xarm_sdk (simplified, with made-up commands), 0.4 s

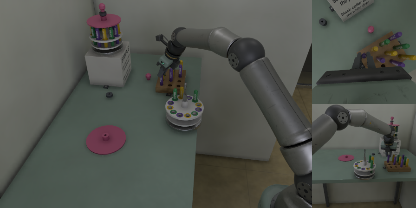R 529 -571 93, 38 -20 -90, -46 -89 0, 15. Base. Camera 378 486 767, 13 -77 -62, -99 -15 -2
arm.set_servo_cartesian([528.7, -570.9, 93.4, 179.9, -25.2, -27.4])
arm.set_gripper_position(118)
base.move(0.0, 0.0, 0.0)

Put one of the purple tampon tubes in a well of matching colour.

arm.set_servo_cartesian([528.7, -570.9, 106.4, 179.9, -25.2, -27.4])
arm.set_gripper_position(108)
